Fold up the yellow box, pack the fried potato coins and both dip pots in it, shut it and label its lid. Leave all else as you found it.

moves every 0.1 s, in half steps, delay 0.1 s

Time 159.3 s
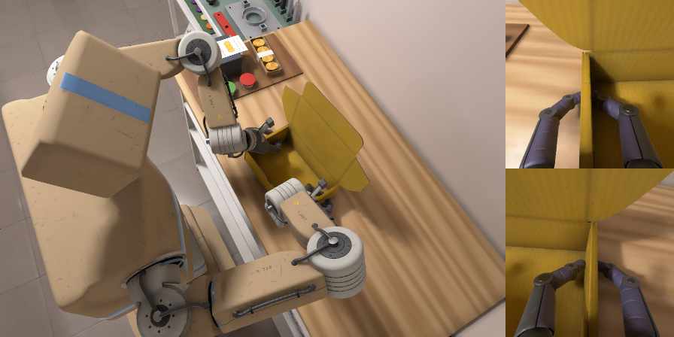C564 R569728338563567540557495418008t500487644i500511645e547643276 L536729387563565543557499418004t500508646i500487646e481645391

hold
Rt500503499i500496498
R498500501502500499500t500506498i500492497
Rt500508498i500490496
R498500501t500508497i500489495
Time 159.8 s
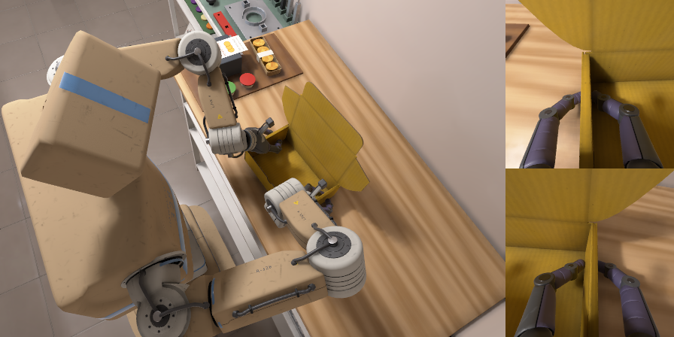C564 R569728338563566540557495418008t500487645i500511645e547643276 L536729387563565543557499418004t500508646i500487646e481645391

R498500501502500499500i500489495
Rt500507497i500488495
hold
hold
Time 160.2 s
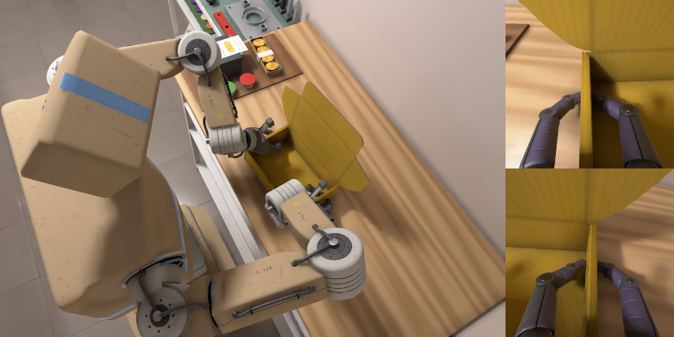C564 R569728338563566540557496418005t500489644i500510645e547643275 L536729387563565543557499418004t500508646i500487646e481645391

R499500498501500497500t500503499i500494498
R501500497498500496500t500499500i500500501
Ri500501500
hold
hold
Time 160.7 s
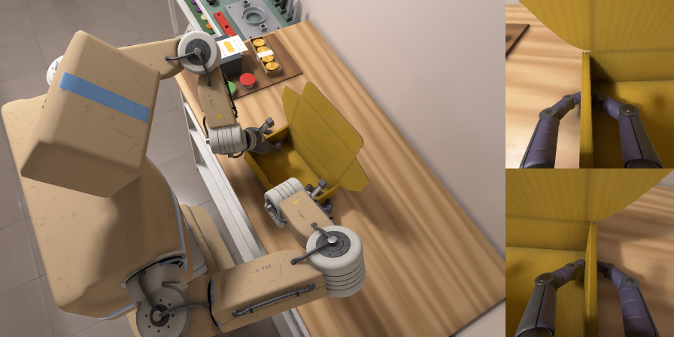C564 R569728338564566539557494418008t500486645i500511646e546643276 L536729387563565543557499418004t500508646i500487646e481645391

hold
R499500498502500499500
R499500498504500500500t500502499
hold
Rt500503499
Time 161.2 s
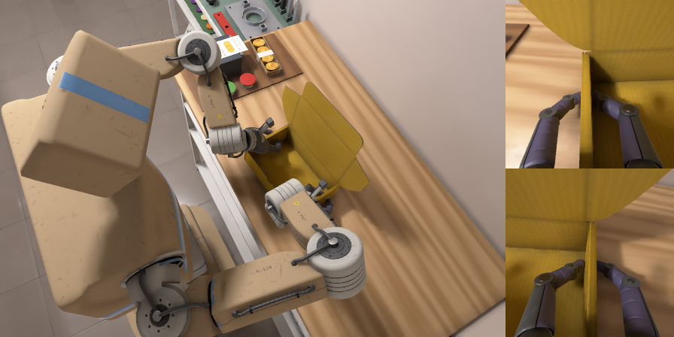C564 R569728338563566540556495418009t500486645i500511645e547643276 L536729387563565543557499418004t500508646i500487646e481645391

hold
hold
R499508498t500504499
R499514498
R499520498
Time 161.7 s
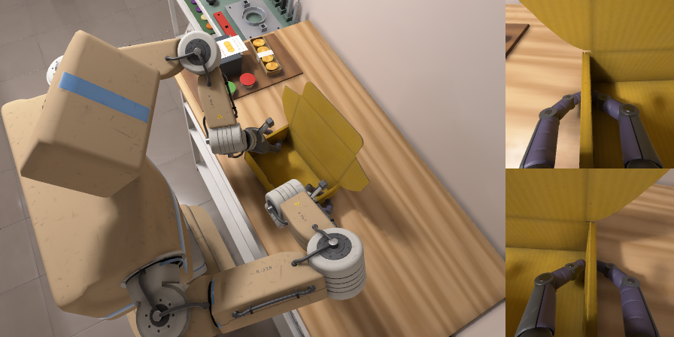C564 R569728338563566540556496417007t500487645i500511645e547643275 L536729387563565543557499418004t500508646i500487646e481645391

R501524497
R501528497e508534494
R501528497e511542490
hold
